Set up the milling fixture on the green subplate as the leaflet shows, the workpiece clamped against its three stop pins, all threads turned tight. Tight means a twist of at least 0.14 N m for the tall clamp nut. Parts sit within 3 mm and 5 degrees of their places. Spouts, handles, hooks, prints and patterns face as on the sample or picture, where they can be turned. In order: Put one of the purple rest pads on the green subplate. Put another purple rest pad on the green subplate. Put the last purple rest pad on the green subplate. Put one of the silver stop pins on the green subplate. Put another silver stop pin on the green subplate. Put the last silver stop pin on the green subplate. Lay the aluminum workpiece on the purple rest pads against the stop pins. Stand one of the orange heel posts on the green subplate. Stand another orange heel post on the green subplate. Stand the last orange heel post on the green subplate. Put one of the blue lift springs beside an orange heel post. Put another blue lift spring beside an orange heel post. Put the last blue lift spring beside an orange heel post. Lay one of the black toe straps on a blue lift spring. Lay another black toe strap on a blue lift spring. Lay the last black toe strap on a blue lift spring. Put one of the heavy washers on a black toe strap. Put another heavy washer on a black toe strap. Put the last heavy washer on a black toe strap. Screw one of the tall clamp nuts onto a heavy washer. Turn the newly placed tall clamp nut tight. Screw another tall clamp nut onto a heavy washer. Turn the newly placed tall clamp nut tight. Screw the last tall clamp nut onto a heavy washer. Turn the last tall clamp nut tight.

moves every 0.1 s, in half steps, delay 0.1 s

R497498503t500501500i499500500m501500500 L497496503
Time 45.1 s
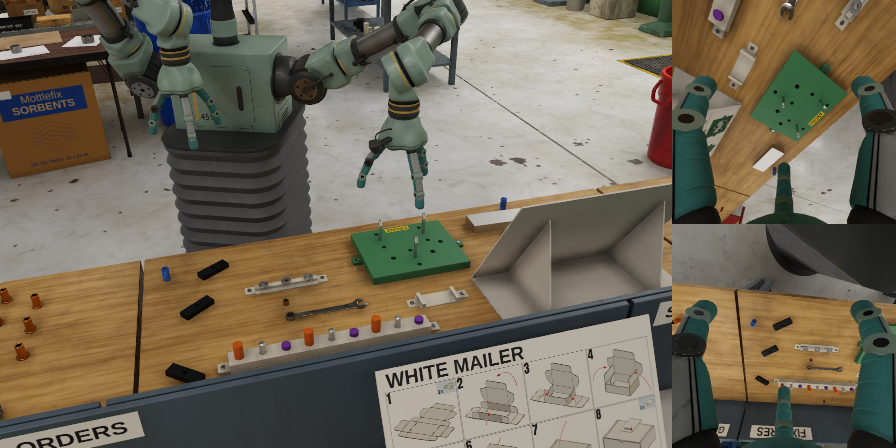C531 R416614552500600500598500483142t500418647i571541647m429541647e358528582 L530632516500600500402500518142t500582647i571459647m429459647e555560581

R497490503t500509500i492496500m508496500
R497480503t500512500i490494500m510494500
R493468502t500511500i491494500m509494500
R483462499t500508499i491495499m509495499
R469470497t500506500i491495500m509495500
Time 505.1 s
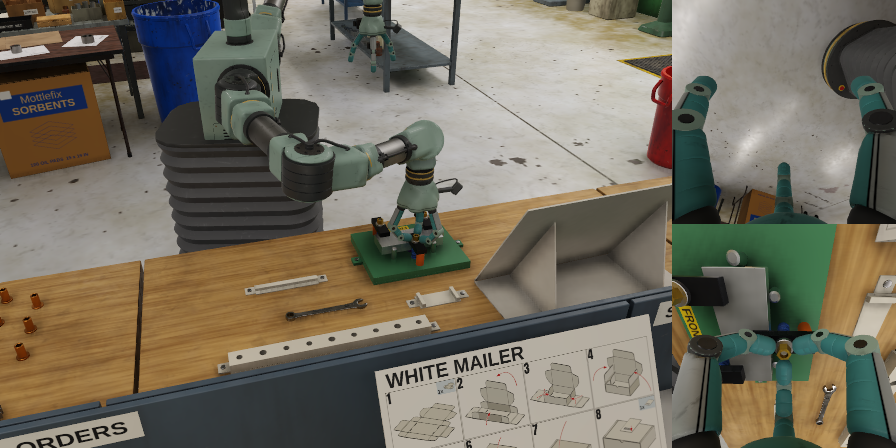C531 R541673528500600500475500403021t500482632i516509633m484509633e485609486 L527632739500600500499500400142t500582647i571459647m429459647e459559753

hold
hold
hold
R498500499
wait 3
R497498500t500505500i496498500m504498500
Ri495497500
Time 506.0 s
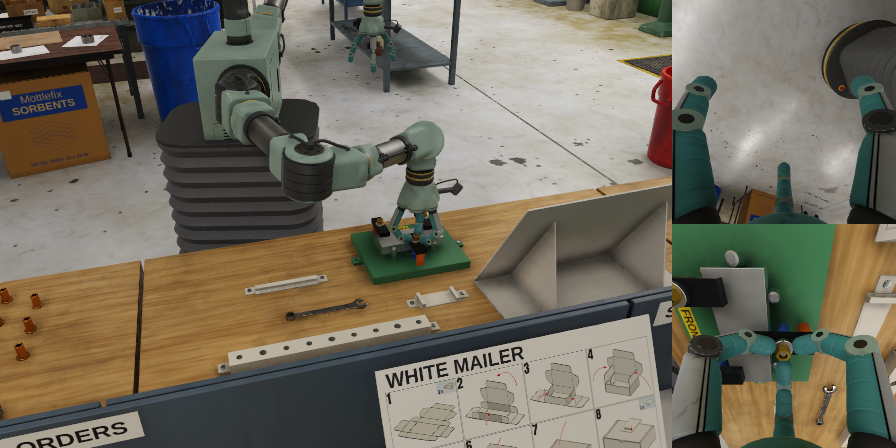C531 R541673528500600499475500403021t500482632i516509633m484509633e485609486 L527632739500600500499500400142t500582647i571459647m429459647e459559753

Rt500505500m504497500
Rt500504501i495497500m504497500
Rt500499500i495497500m504497500
Rt500501498i496498497m503498497
Rt500507494i489494491m511494491
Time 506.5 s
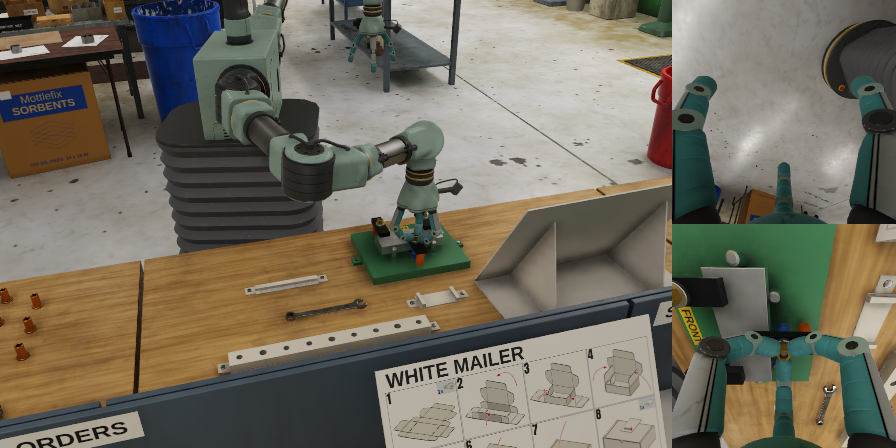C531 R541673528500600499475500403010t500487633i511506634m488507634e485609486 L527632739500600500499500400142t500582647i571459647m429459647e459559753

Rt500513491i483491484m517491485
Rt500511493i486492488m514492489
Rt500509494i487492489m513493490
Rt500509494
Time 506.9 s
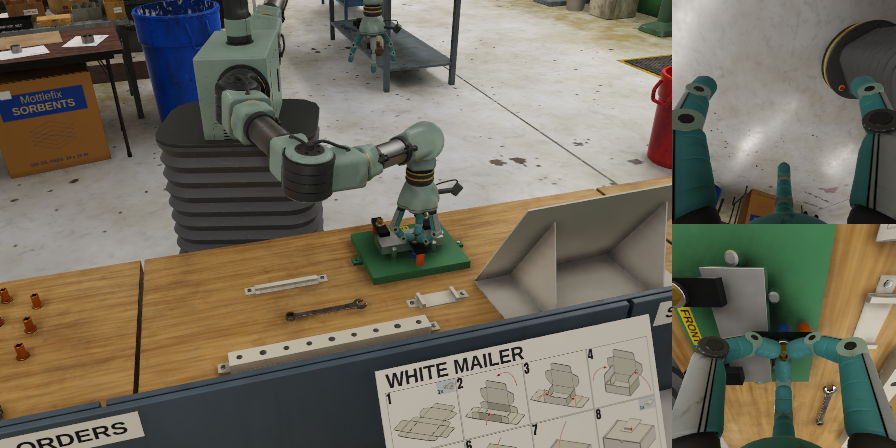C531 R541673528500600500475500403008t500488631i510506632m489506632e485609486 L527632739500600500499500400142t500582647i571459647m429459647e459559753

Ri487491488m514493489
R499496502500504500500t500510494i486491488
R499496502500528500500t500510493m514492488
R499496502500558500500i486491487m515492488
R497496500500592500500t500510493i485490487
R497496500500614500500i485490486m516491487
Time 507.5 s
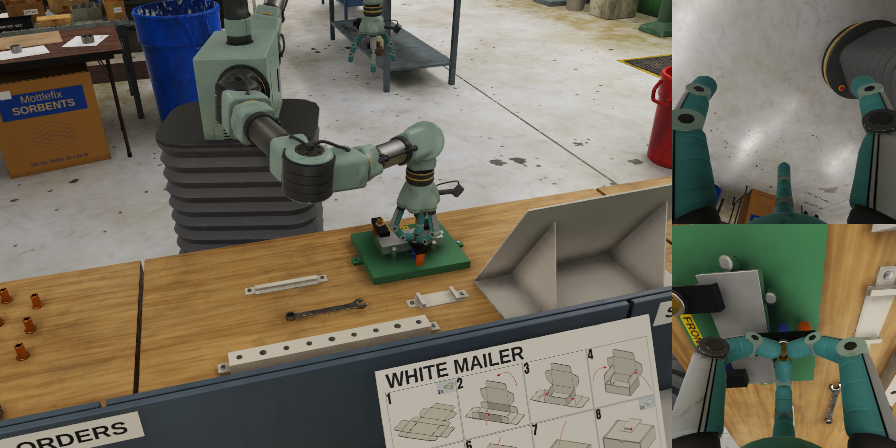C531 R541673528500600500467500405008t500488631i510506632m489506632e485609486 L527632739500600500499500400142t500582647i571459647m429459647e459559753

R497496500500624500500t500511492
R499496502498628499500t500512491i483489484m518490485
R499496502498630499500t500513491i483488483m518490484
R499496502498630499500
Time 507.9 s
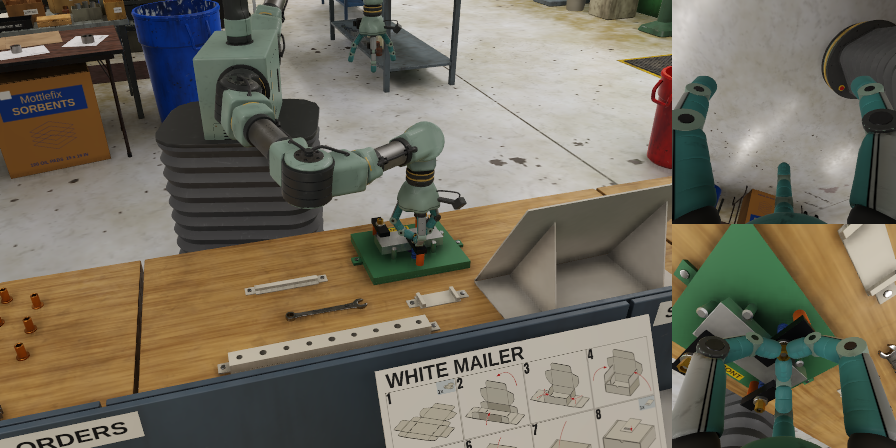C531 R541673528500600500417500443008t500488631i510506632m489506632e484612486 L527632739500600500499500400142t500582647i571459647m429459647e459559753

R499496502500630500500
R499496502500630500500
R499496502500630500500
R499496502498630499500
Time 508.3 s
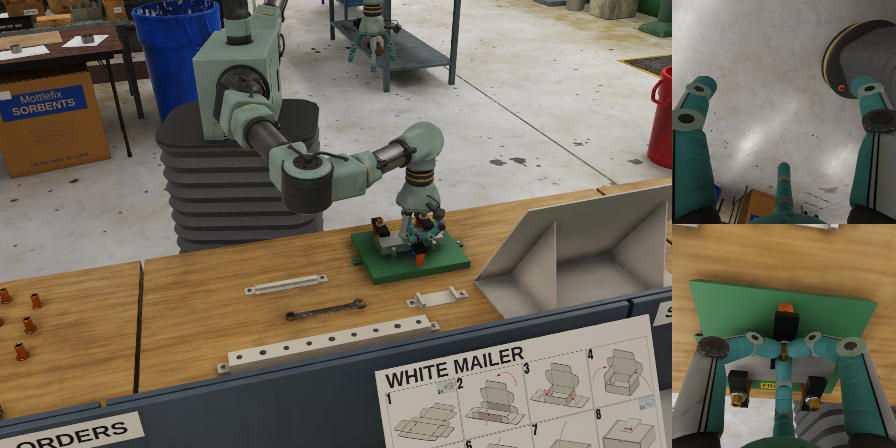C531 R541673528500600500403500524008t500488631i510506632m489506632e484615487 L527632739500600500499500400142t500582647i571459647m429459647e459559753

R499496502498628499500
R500496500500628500500
R500496500500628500500
R500496500500628500500
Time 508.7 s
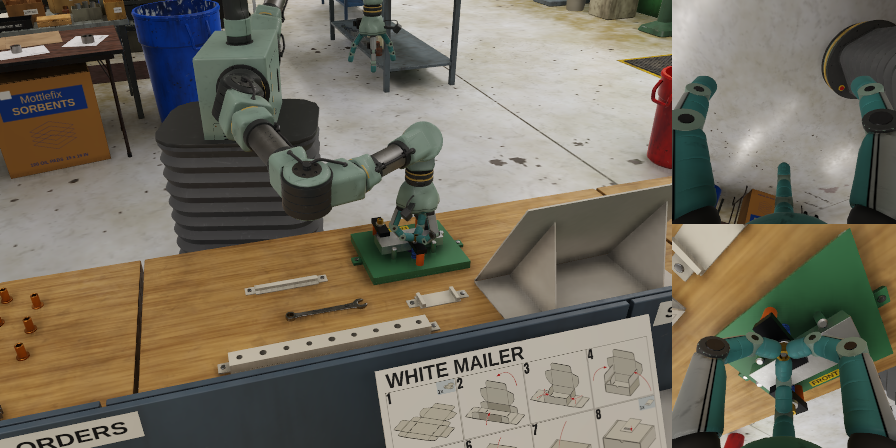C531 R541673528500600500446500584008t500488632i510506632m489506632e484618487 L527632739500600500499500400142t500582647i571459647m429459647e459559753

R500496500499618502500
R500496500500602500500
R500496500500576500500
R498496499500552500500
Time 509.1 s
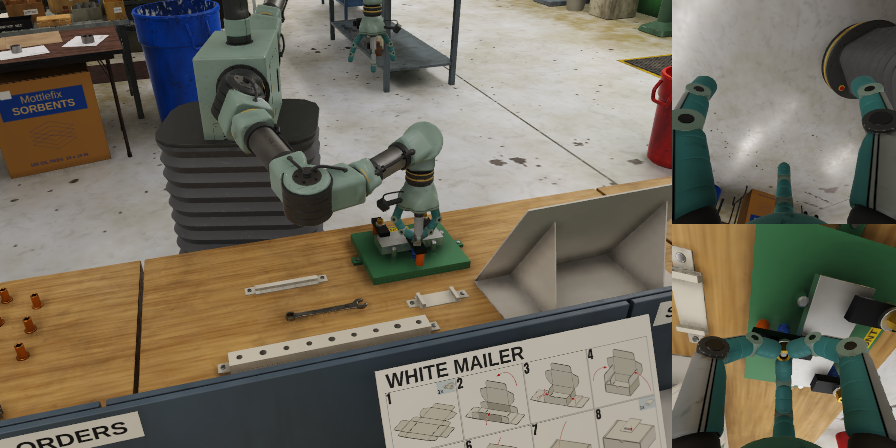C531 R541673528500600500512500599008t500488632i510506632m490506632e484622488 L527632739500600500499500400142t500582647i571459647m429459647e459559753

R498494499500538500500
R498496499500536500500
R498496499500538500500
R498496499498538499500
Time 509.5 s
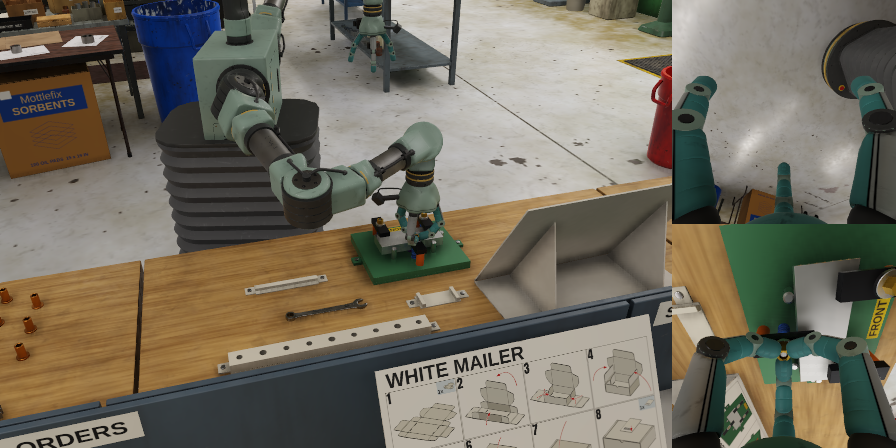C531 R541673528500600500536500593008t500488632i510506632m490506632e484623488 L527632739500600500499500400142t500582647i571459647m429459647e459559753

R498496499498538499500
R498496499500538500500
R498496499500540500500
R497496500500540500500
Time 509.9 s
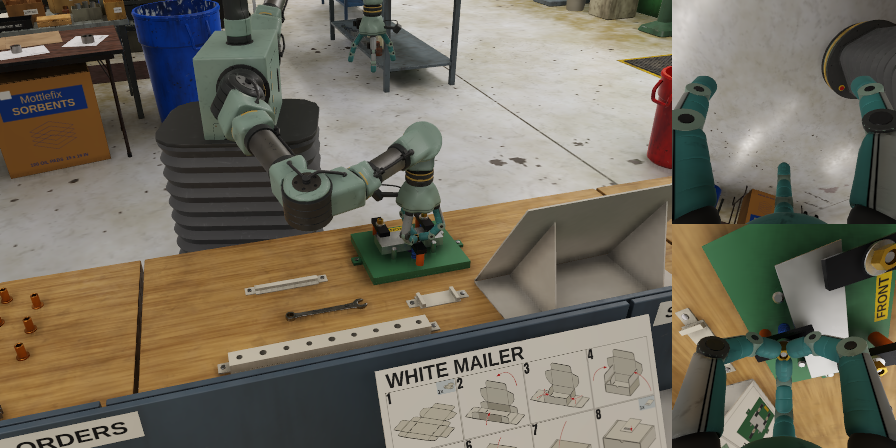C531 R541673528500600500558500581008t500488632i510506632m490506632e484624488 L527632740500600500499500400142t500582647i571459647m429459647e459559753

R497496500500540500500
R497496500500540500500
R497496500500538500500
R497496500500538500500
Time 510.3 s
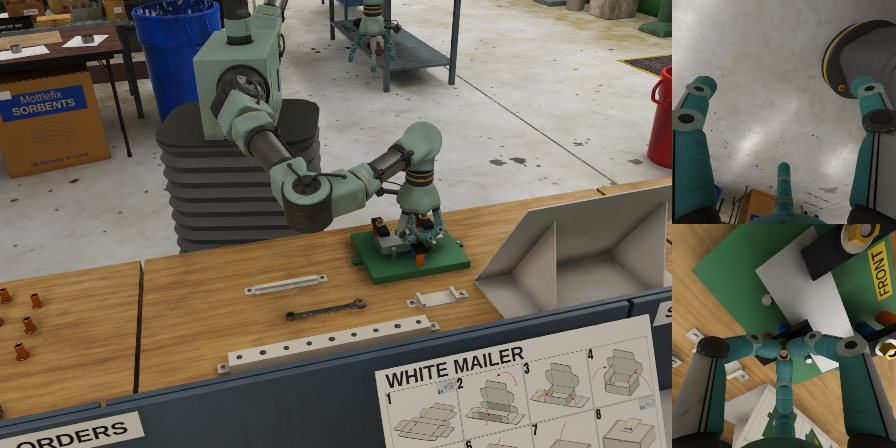C531 R541673528500600500575500566008t500488632i511505632m490506632e484626489 L527632739500600500499500400142t500582647i571459647m429459647e459559753

R497496500500536500500
R497496500500530500500
R497496500500520500500
Rt500513490i480489482m516487484
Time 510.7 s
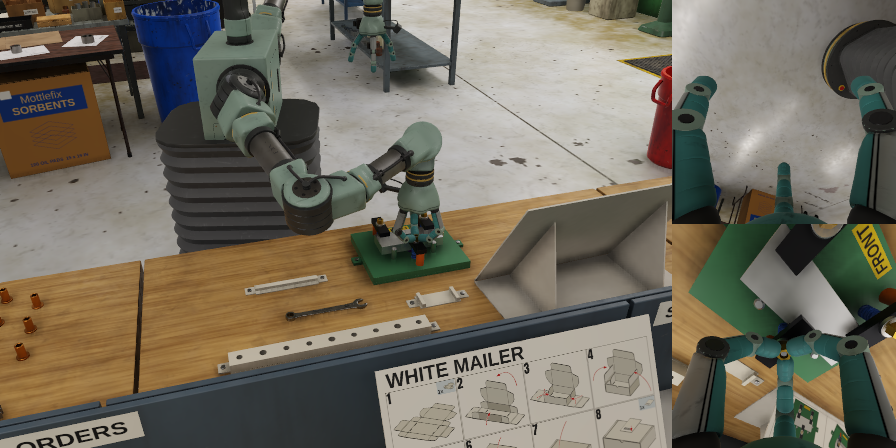C531 R541673528500600500587500549009t500488632i512505633m490507632e484627489 L527632739500600500499500400142t500582647i571459647m429459647e459559753

hold
hold
Rt500510492i484492487m512490489
Rt500504498i494497497m505496497
Rt500499500i501500500m499500500
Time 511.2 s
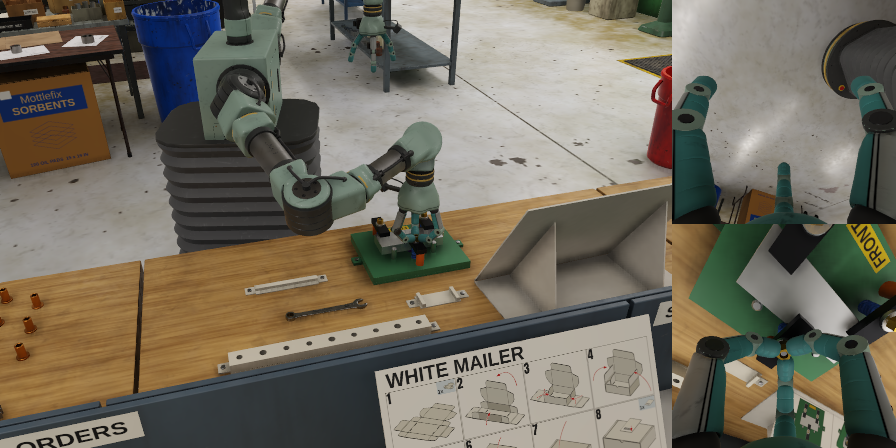C531 R541673528500600500589500546009t500487632i512505633m490507632e484627489 L527632739500600500499500400142t500582647i571459647m429459647e459559753

Rt500498500i502501500m498501500
Rt500496500i503502500m497502500
Rt500496500i504503500m496502500
Rt500495500i504504500m495502500
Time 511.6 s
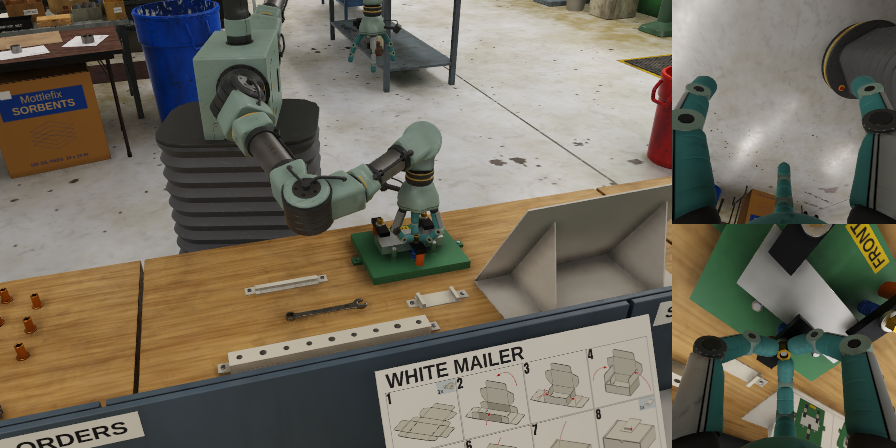C531 R541673528500600500589500545015t500484632i514506633m488509633e484627489 L527632739500600500499500400142t500582647i571459647m429459647e459559753

Rt500497500i502503500m496501500
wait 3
Rm499499500
hold
hold
R497486500t500492500i507505500m493504500
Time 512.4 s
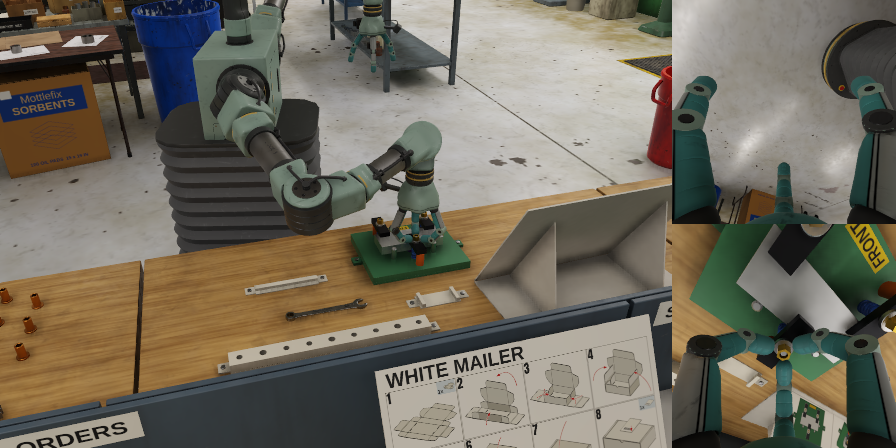C531 R541673528500600500589500545022t500480633i517509633m483510633e484627489 L527632739500600500499500400142t500582647i571459647m429459647e459559753

R497472500t500486503i514509504m486509504
R498450499t500483507i515509507m485509507
R498432499t500489506
R498416499
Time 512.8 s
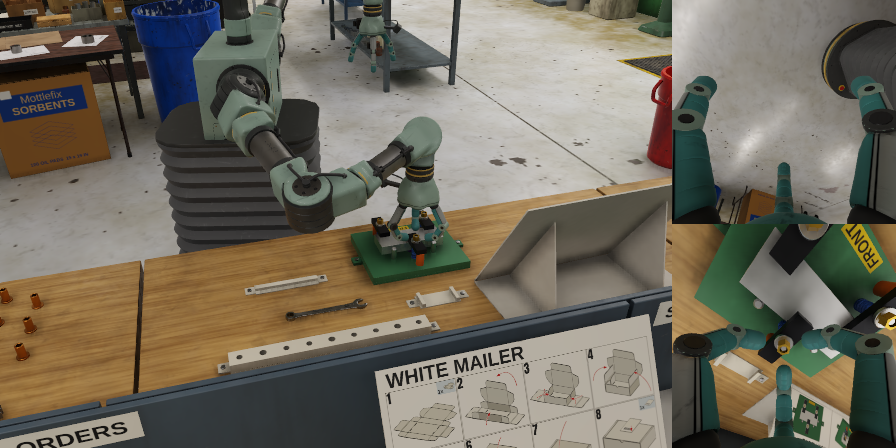C531 R541670528500600500589500545048t500468636i527516637m472516636e484625489 L527632739500600500499500400142t500582647i571459647m429459647e459559753

R497408500t500498501
R497408500t500498501e517436499
R499414502t500500499e513436498
R498430499e513440500
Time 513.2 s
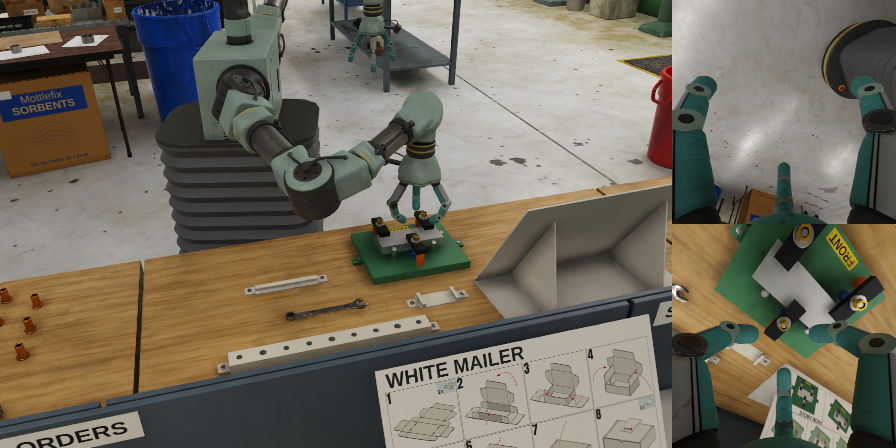C531 R541655528500600500589500545059t500462640i532519640m468519640e486617488 L527632739500600500499500400142t500582647i571459647m429459647e459559753

R497448500t500500499e507460501
Rt500499501e504480501
R498486499
R498496499
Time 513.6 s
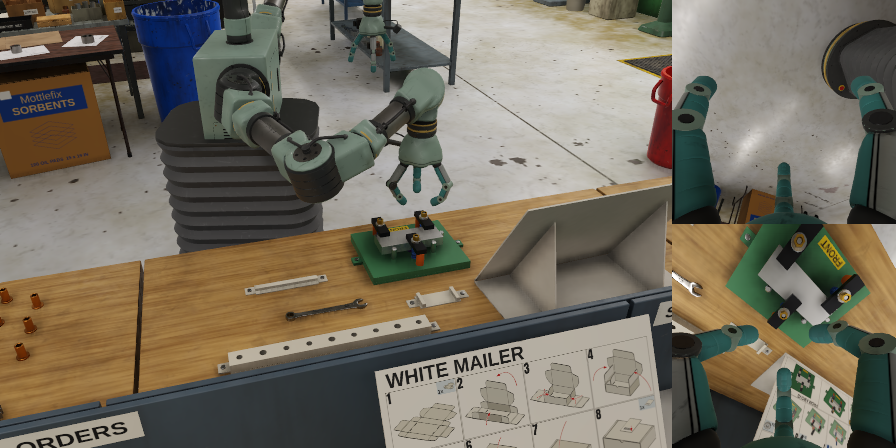C531 R541646528500600500589500545059t500462639i532519640m468519640e487609488 L527632740500600500499500400142t500582647i571459647m429459647e459558754

hold
hold
hold
hold
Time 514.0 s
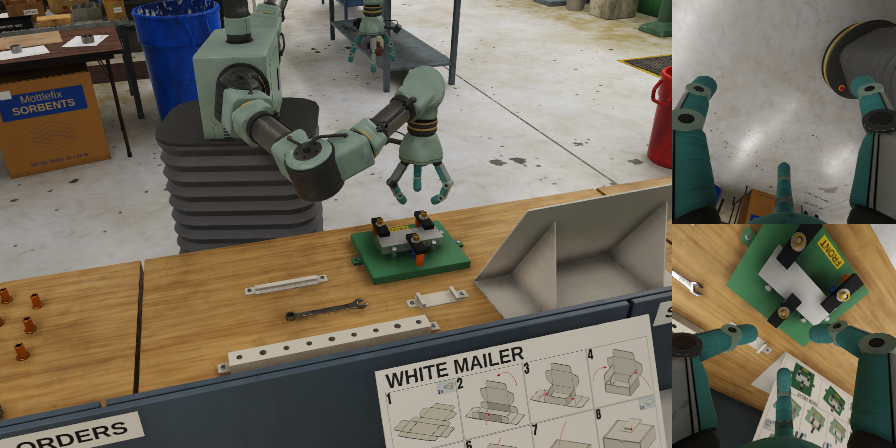C531 R541645528500600500589500545059t500462640i532519640m468519640e488609488 L527632739500600500499500400142t500582647i571459647m429459647e459558754

hold
hold
hold
hold
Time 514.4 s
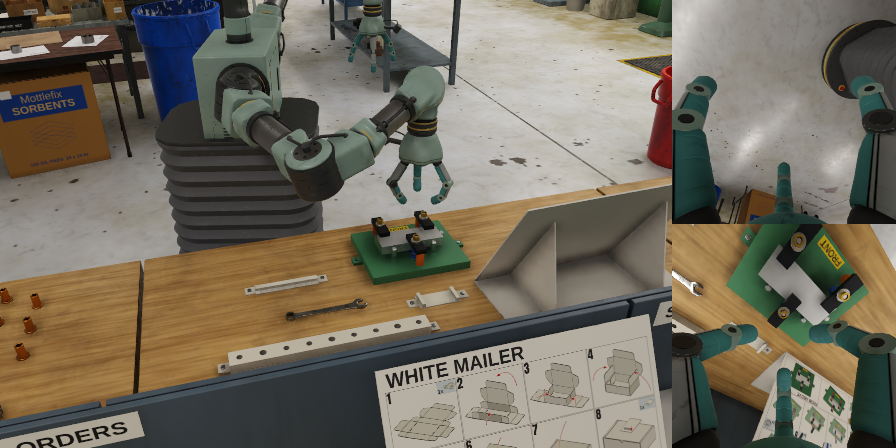C531 R541645528500600500589500545059t500462640i532519640m468519640e488609488 L527632739500600500499500400142t500582647i571459647m429459647e459558754

hold
hold
hold
hold
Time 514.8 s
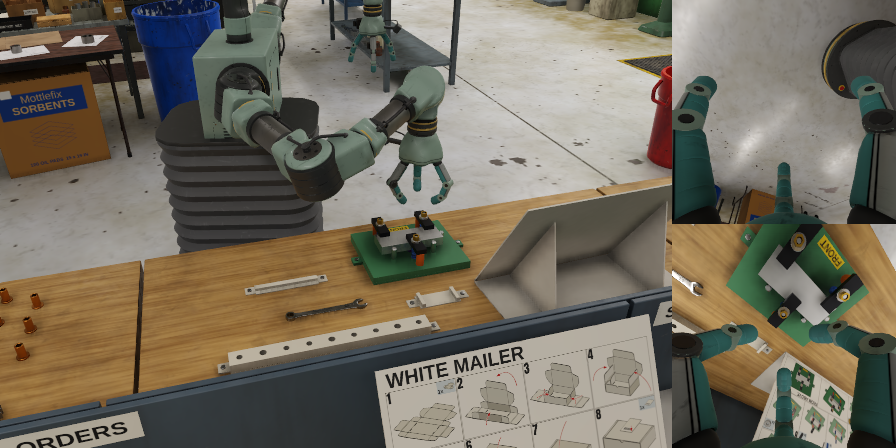C531 R541645528500600500589500545059t500462640i532519640m468519640e488609488 L527632739500600500499500400142t500582647i571459647m429459647e459558754

done
